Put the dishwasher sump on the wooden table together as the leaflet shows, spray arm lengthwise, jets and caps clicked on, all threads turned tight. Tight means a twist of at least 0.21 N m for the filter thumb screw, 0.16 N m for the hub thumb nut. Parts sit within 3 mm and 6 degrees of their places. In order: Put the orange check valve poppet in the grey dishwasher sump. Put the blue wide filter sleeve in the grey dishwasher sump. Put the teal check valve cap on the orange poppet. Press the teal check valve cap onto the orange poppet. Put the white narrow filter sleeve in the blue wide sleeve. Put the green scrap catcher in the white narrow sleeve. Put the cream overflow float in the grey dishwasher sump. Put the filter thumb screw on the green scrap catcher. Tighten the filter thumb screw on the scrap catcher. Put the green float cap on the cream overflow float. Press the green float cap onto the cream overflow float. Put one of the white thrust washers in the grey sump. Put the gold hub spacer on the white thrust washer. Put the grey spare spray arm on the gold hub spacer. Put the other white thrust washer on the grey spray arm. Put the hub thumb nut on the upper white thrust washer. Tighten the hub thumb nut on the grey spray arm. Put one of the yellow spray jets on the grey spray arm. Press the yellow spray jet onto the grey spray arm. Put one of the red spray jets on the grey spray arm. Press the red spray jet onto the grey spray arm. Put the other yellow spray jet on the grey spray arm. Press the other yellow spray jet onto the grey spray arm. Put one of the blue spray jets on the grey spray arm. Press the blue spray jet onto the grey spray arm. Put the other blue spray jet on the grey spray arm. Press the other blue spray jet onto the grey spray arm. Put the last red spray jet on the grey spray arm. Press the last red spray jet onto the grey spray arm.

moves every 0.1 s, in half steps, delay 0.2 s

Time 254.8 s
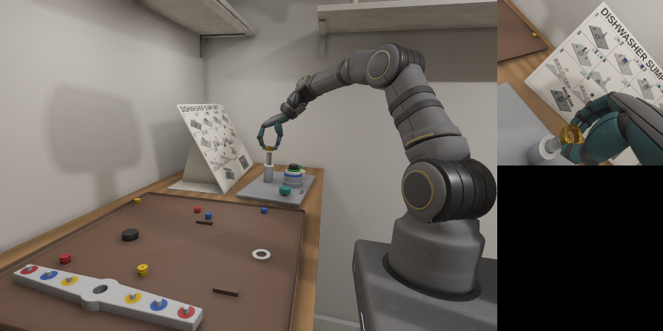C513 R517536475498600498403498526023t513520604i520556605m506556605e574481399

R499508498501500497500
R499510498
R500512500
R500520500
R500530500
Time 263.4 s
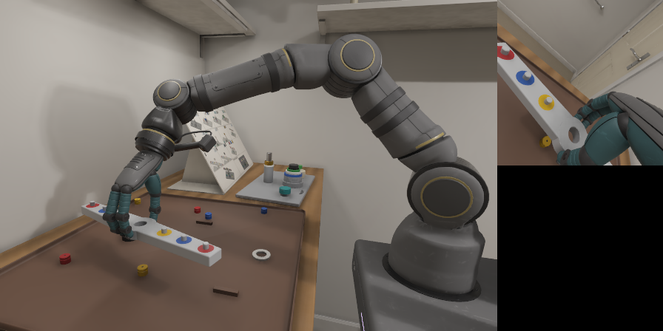C513 R460545355499600500447500415039t513511605i520563605m505562605e548481380

R557456610501542497500
R557458610502542499500
R558462612500544500500
R558464615500544500500
R556468611499542498500
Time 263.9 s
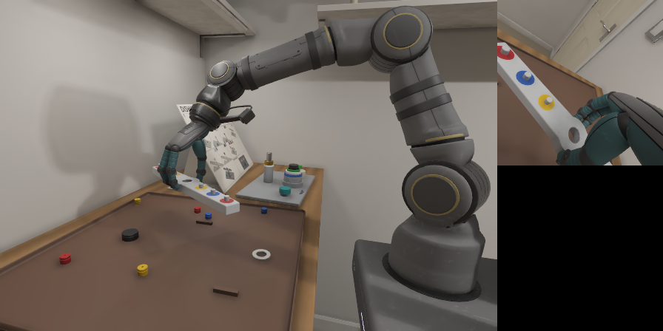C513 R473535380500600500422500438039t513511605i520563605m505562605e565472376

R554472605501540497500
R547482591501536497500
R537492571502528499500
R523498547500518500500
R510500524
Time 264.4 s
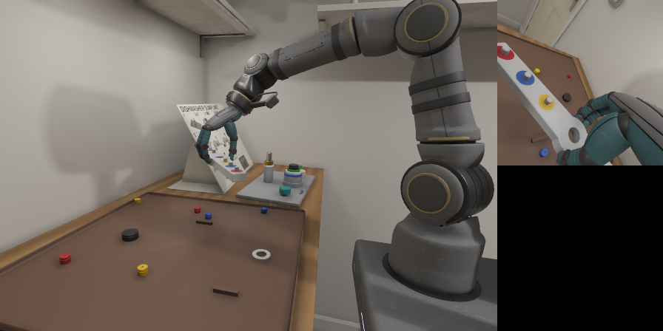C513 R485530403501600500407501464039t513511605i520563605m505562605e572469372

hold
hold
hold
B500496500
B499484500
B498467500
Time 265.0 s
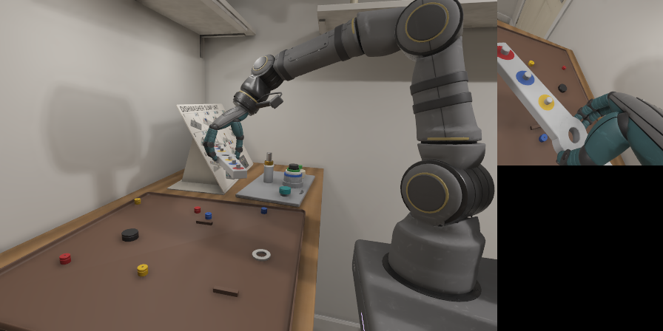C513 R486530406501600500405501468039t513511605i520563605m505562605e572469373

B498455500
B498450500
B498454500
B498466500
B499483500
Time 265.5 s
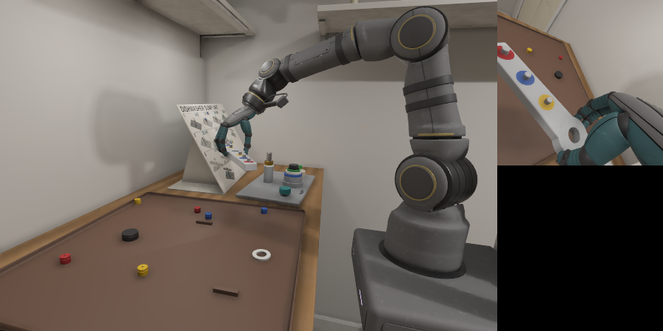C513 R493530425501600500405501468039t513511605i520563605m505562605e579469394

hold
hold
hold
hold
Rt500522496
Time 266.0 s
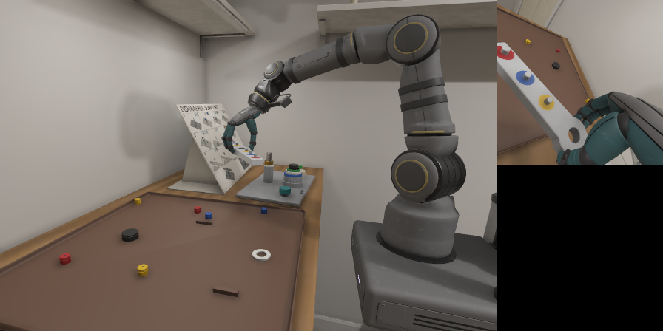C513 R495530431501600500405501468039t513511605i520563605m505562605e581469398

hold
hold
R502492511500504500500
R505486523500508500500
R510482543500516500500
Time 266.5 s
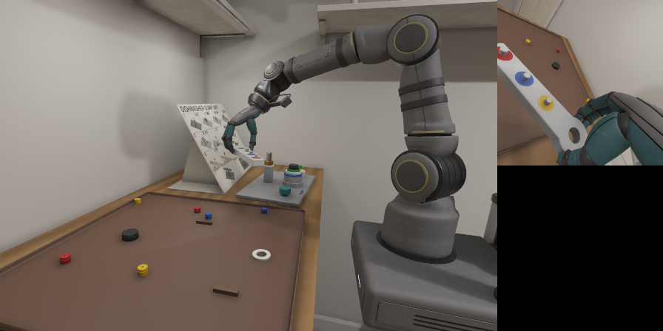C513 R495530431501600500405501468039t512511605i520563605m505562605e581469398

R516482559500522500500
R526486578500530500500
R532488593500536500500
R542496601500540500500
R547500601500542500500
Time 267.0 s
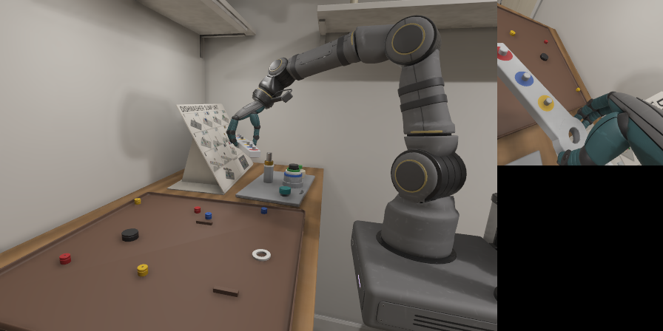C513 R498527443501600500401501484039t512511605i520563605m505562605e581470400

R553508596500542500500
R558512593502542499500
R560522585502538499500
R555530572500534500500
R540536548500524500500
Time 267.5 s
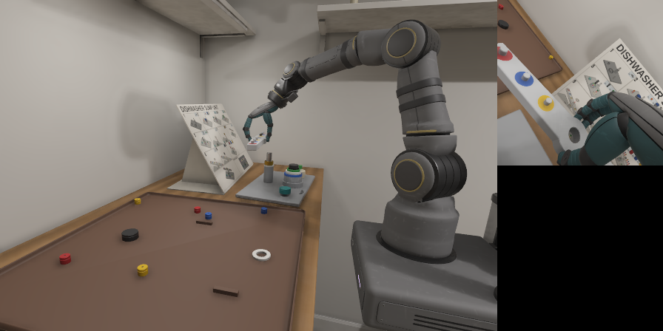C513 R510528466501600500401501517039t512511605i520563605m505562605e582470403

R524536527
R509524511
hold
R500502500
hold
